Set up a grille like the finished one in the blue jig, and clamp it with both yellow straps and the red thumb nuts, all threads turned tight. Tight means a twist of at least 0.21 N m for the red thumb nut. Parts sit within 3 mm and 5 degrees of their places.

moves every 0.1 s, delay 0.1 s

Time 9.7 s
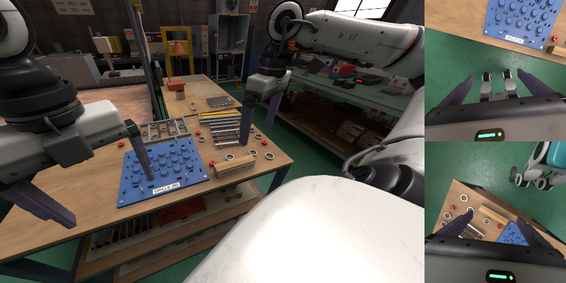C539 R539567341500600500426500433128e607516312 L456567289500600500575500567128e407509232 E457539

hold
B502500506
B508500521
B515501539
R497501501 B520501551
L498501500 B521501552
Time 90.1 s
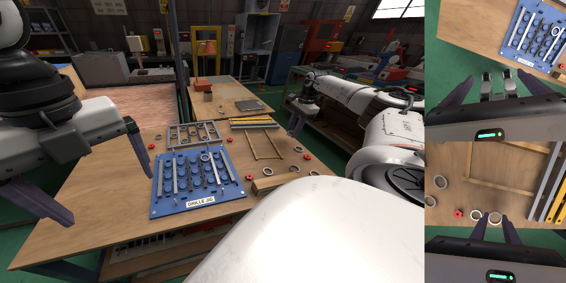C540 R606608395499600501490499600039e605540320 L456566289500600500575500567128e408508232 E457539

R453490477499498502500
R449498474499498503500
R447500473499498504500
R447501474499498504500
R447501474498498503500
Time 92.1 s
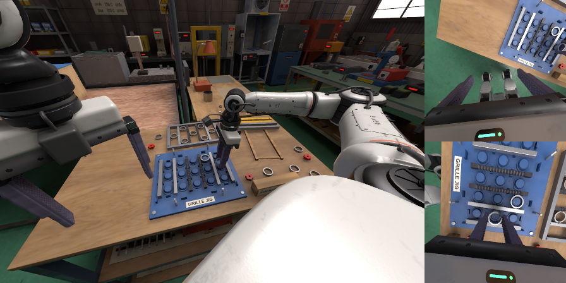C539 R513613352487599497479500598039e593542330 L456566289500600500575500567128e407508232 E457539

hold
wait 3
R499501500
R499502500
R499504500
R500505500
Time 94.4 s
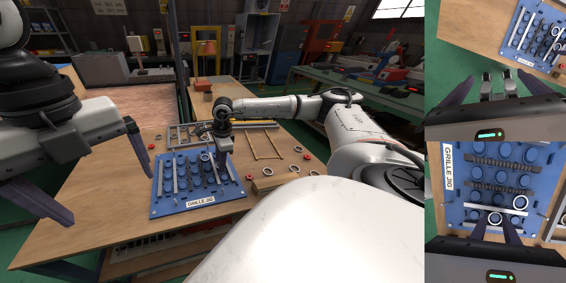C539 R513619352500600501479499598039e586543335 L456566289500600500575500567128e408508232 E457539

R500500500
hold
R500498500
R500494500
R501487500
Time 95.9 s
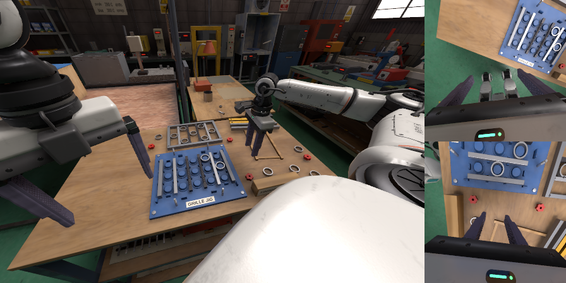C539 R549604362499600500483500599054e608540318 L456566289500600500575500567128e407508232 E457539

R551500515500502499500e517502480
R551500515500502499500e514503482
R551500516500502499500e512502484
R552500516500502499500e509500488
R552500516500503499500e507501489
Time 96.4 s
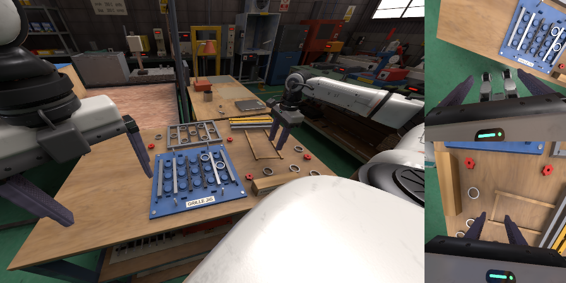C539 R577604370499600500487500599054e616540306 L456565289500600500575500567128e408508232 E457539

R551500515
R551500515501502500500
R550502516501502500500
R548507515
R540513513
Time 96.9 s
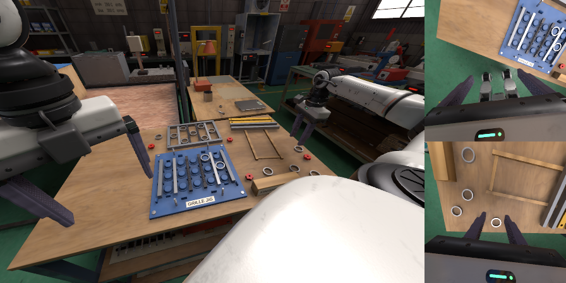C539 R608605378499600500491500600054e618540304 L456565289500600500575500567128e408508232 E457539

R524517508
R509517504
R502511501
R500505500
R500502500
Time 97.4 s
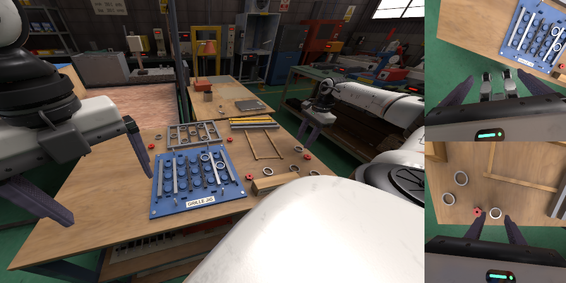C539 R614611380499600500491500600054e617540305 L456565289500600500575500567128e408508232 E457539

hold
hold
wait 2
R499503500e499494502 Le499496501
R499508501
R499516501
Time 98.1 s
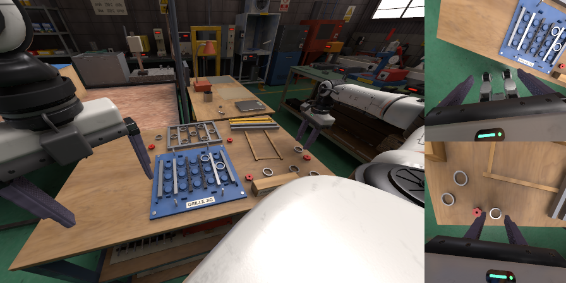C539 R614614380500600500491500600054e617540305 L456567289500600500575500567128e407509232 E457539

R500522500
R500520501
R499514500500501500500
R499508500
R500504500
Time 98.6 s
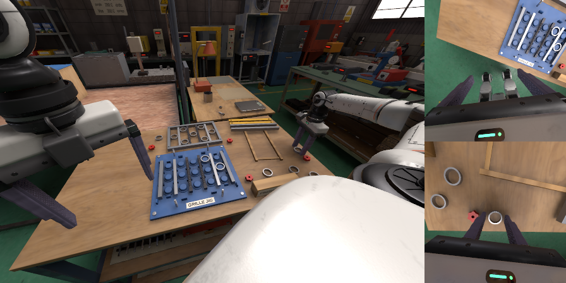C539 R614624380500600500492500600054e616540307 L456567289500600500575500567128e407509232 E457539

hold
hold
R500500500500500500460
R500500500500500500460
R500500500500500500460
R500500500500500500460
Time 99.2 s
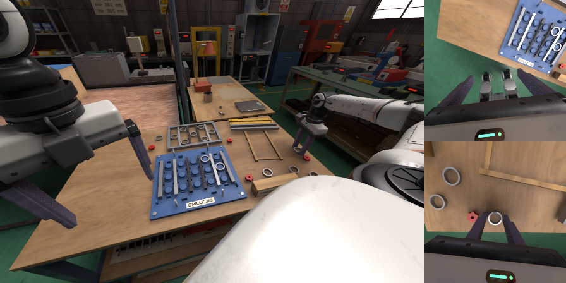C539 R614624380500600500492500600039e616540307 L456567289500600500575500567128e407509232 E457539

R500500500500500500490
R500500500500500500490
R500499500500500500490
R500495500
R500489500
R500480500
R498472500
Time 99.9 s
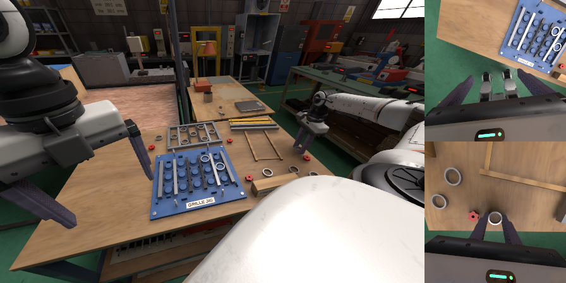C539 R614621380500600500492500600039e617540306 L456567289500600500575500567128e407509232 E457539

R489465497500499499500
R478463493
R465474489e503502496
R454488487499499499500
R449496485499498499500
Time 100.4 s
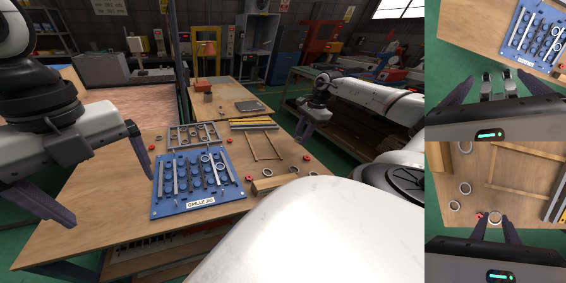C539 R605605378501600501491499600039e618539304 L456567289500600500575500567128e407509233 E457539

R448499484500498499500
R448500484500498499500
R448501485500498499500
R449501485500499499500
R449500485500499499500
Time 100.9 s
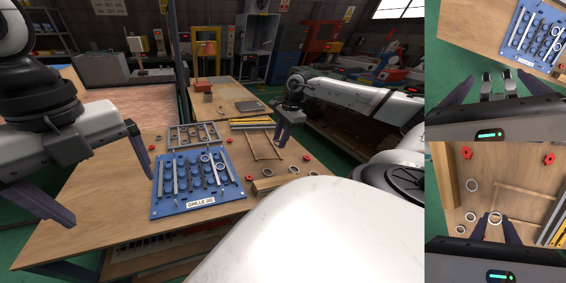C539 R577604370505600501488499599039e616538307 L456567289500600500575500567128e407509232 E457539

R448500485500498499500
R448500485499498498500
R449500485500498498500
R449500485500498499500
R449500485500498499500e469503528
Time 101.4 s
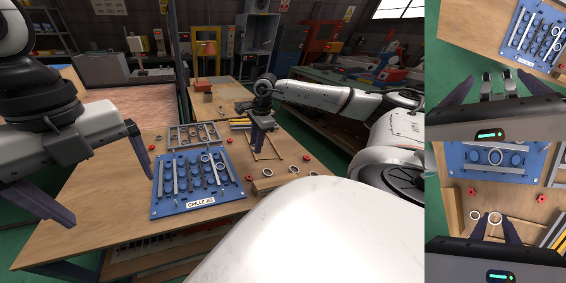C540 R549604363508600502485500599039e606540320 L456567289500600500575500567128e407509232 E457539

R449500485500498499500e464501528
R448500485500498499500e461500527
R448500485500498499500
R449499486501499498500
R449500485501499499500
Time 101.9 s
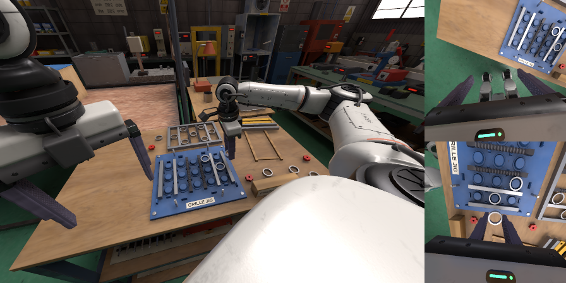C539 R517605354512599502481500598039e580541337 L456567289500600500575500567128e407509232 E457539

R449500485500498499500
R450502485
R454511486
R461520489
R476523494
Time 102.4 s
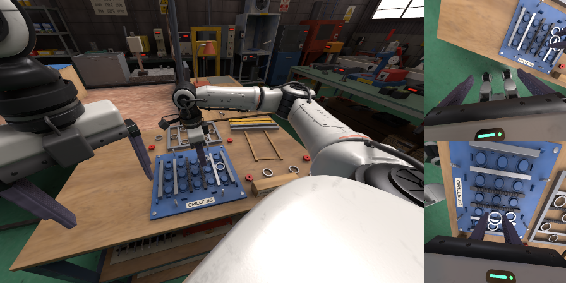C539 R491608347514599502479501598039e555544343 L456567289500600500575500567128e407509232 E457539

R491520497
R499513500
R500506500
hold
hold
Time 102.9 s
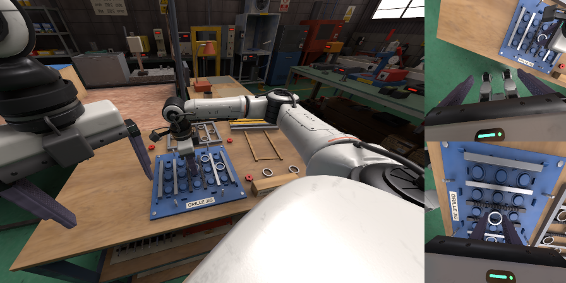C539 R486615346513599502479500598039e553547343 L456567289500600500575500567128e407509232 E457539

hold
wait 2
R500501500
R500502500
R501503500
R500504500
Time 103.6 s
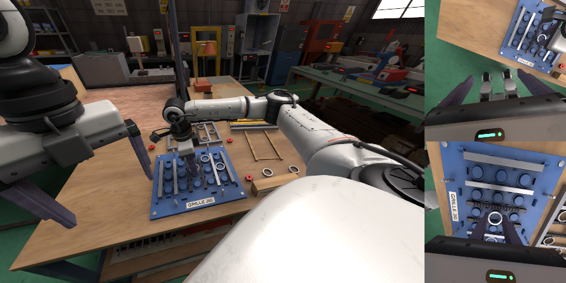C539 R487616346513599503479500598039e553547343 L456567289500600500575500567128e407509232 E457539

R499504500
R498503500
R499502500500500501500
R500503500500500504500
R500505500499500506500
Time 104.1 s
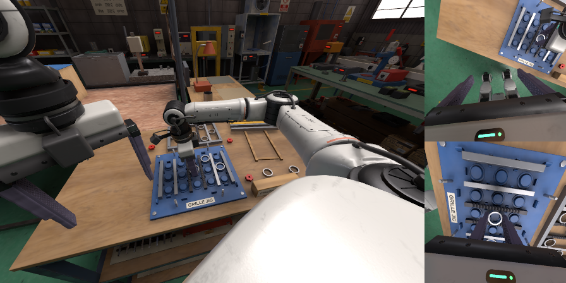C539 R486618346512599503479500598039e553548343 L456567289500600500575500567128e407509232 E457539

R501505500498500507500
R501504500498500507500
R500503500498500506500
R500502500
R500501500500500501500
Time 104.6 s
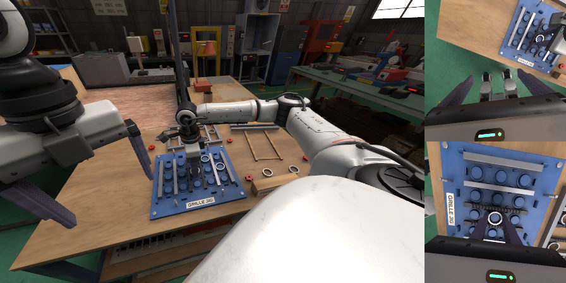C539 R486620346500600500479500598039e561549342 L456567289500600500575500567128e407509232 E457539

hold
hold
R500500500500500500510
R500500500500500500505
hold
hold
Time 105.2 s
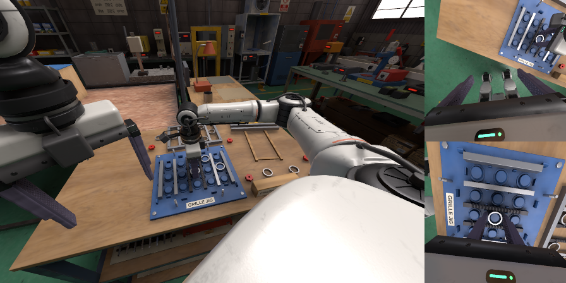C539 R486620346500600500479500598049e562550342 L456567289500600500575500567128e407509232 E457539

hold
hold
R500497500
R500492500e500492501
R501484500e500489501
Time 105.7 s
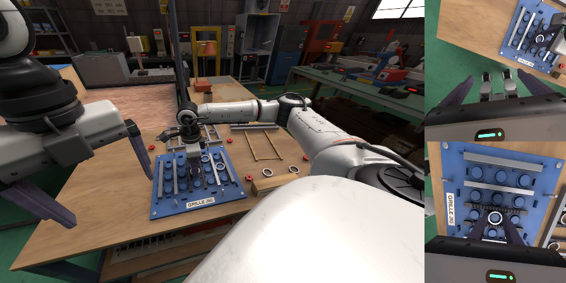C539 R487619346500600500479500598044e562549342 L456567289500600500575500567128e407509232 E457539

R504473500e505491500
R515469500500500500510e514491498
R533475502e530488495
R546485503e544491490
R552493503499501500500
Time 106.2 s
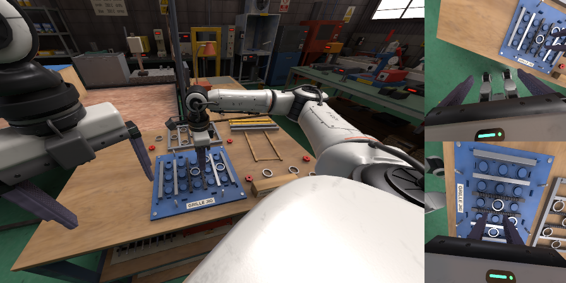C539 R496607346500600501479499598044e569544341 L456568289500600500575500567128e407509233 E457539

R554498502
R555500502500501499500
R555500503500501499500
R554500503
R554500503499501499500
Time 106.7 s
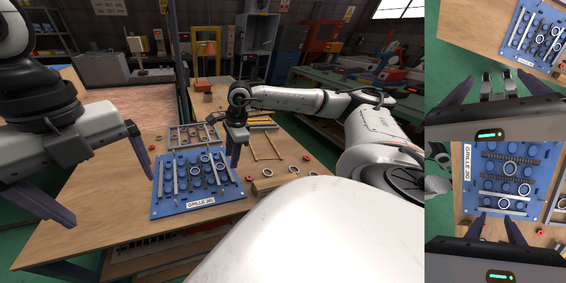C539 R529605347499600500481499598054e601541325 L456567289500600500575500567128e407509232 E457539

R554500503500502499500
R555501503
R554500502500501500500e531496459
R554500502e526499460
R554500503499501499500
